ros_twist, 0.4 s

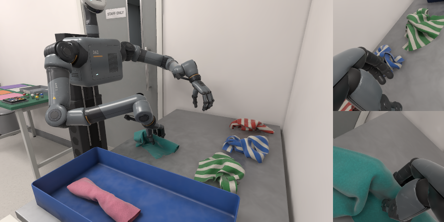R 473 -71 819, 0 1 -100, -1 100 1, 0, tips 17 42 121, 24 57 124, 6 56 123, -14 61 121. L 634 141 969, 1 0 -100, -93 38 -1, 44, tips 17 -16 124, 26 -77 124, 6 -77 125, -15 -77 121. Base. Camera 920 -754 1260, -45 83 -32, 88 48 0

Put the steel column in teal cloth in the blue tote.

right_twist: {linear: {x: 0.000, y: 0.000, z: 0.035}, angular: {x: 0.00, y: 0.00, z: 0.00}}
right_gripper: {position: 0.000}
right_thumb: {thumb_x: 0.000, thumb_y: 0.010, thumb_z: -0.003}
right_index: {index_x: 0.000, index_y: -0.005, index_z: -0.001}
right_middle: {middle_x: 0.000, middle_y: -0.004, middle_z: -0.002}
right_ring: {ring_x: 0.000, ring_y: -0.003, ring_z: 0.000}
left_twist: {linear: {x: 0.000, y: 0.000, z: 0.000}, angular: {x: 0.00, y: 0.00, z: 0.00}}
left_gripper: {position: 0.044}
left_thumb: {thumb_x: 0.000, thumb_y: 0.000, thumb_z: 0.000}
left_index: {index_x: 0.000, index_y: 0.000, index_z: 0.000}
left_middle: {middle_x: 0.000, middle_y: 0.000, middle_z: 0.000}
left_ring: {ring_x: 0.000, ring_y: 0.000, ring_z: 0.000}
cmd_vel: {linear: {x: 0.000, y: 0.000}, angular: {z: 0.000}}
